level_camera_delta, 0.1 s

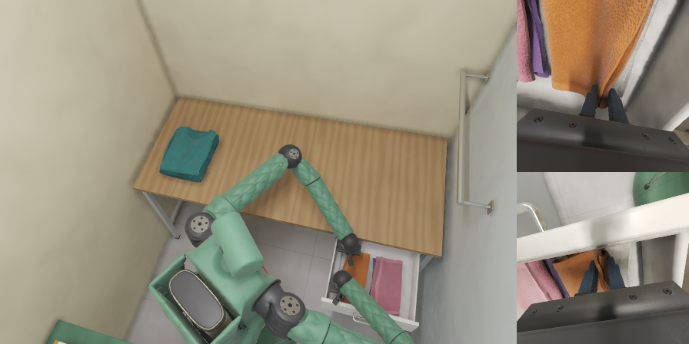R 234 1975 502, 9 99 -8, -96 10 28, 18. L 296 1975 718, 12 99 7, -95 10 29, 19. Base. Camera 2698, -8 84 54, 100 10 0

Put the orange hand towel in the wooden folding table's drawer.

R496500501500500501505 L496501501501500501504 B500500500
